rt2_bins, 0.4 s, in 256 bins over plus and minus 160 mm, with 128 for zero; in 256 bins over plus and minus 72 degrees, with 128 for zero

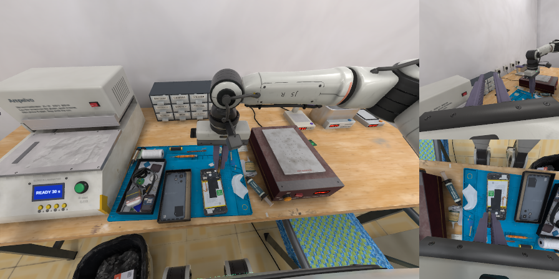R 408 -61 94, 0 0 -100, 8 100 0, 9. L 377 345 354, 73 -68 1, -68 -73 0, 24. Base. Head -5 46. Camera 150 -7 480, 70 -6 -72, -9 -100 0

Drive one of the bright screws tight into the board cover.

0 127 128 126 128 128 184 255 128 128 128 128 128 128 207 128 128 128 128 128
